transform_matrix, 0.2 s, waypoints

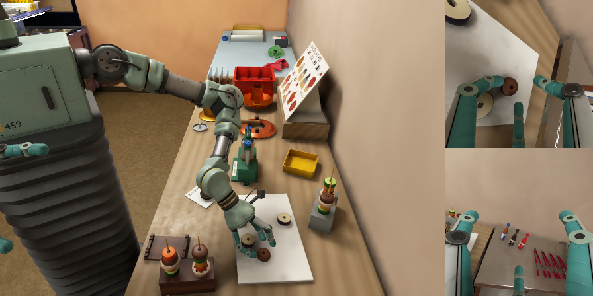R 500 -5 506, 63 77 -7, 76 -63 -14, 142, tips 0 -82 147, 71 41 147, -71 41 147. L 481 467 61, 60 35 -72, 62 36 70, 58, tips 0 37 147, 32 -19 146, -32 -19 147. Base. Camera 886 129 764, -73 38 -57, 48 88 -2
right matrix: 0.151 0.763 0.628 0.500 -0.030 -0.632 0.775 -0.005 0.988 -0.136 -0.073 0.506; gripper: 0.142; thumb: 0.000 -0.082 0.147; index: 0.071 0.041 0.147; middle: -0.071 0.041 0.147
left matrix: -0.500 0.620 0.605 0.481 0.866 0.360 0.347 0.467 -0.003 0.697 -0.717 0.061; gripper: 0.058; thumb: 0.000 0.037 0.147; index: 0.032 -0.019 0.146; middle: -0.032 -0.019 0.147
base: 0.000 0.000 0.000

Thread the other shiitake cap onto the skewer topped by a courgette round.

right matrix: 0.151 0.763 0.628 0.500 -0.031 -0.632 0.775 -0.005 0.988 -0.136 -0.072 0.506
left matrix: -0.499 0.628 0.597 0.496 0.867 0.361 0.344 0.475 0.001 0.689 -0.725 0.035; index: 0.033 -0.019 0.146; middle: -0.033 -0.019 0.147
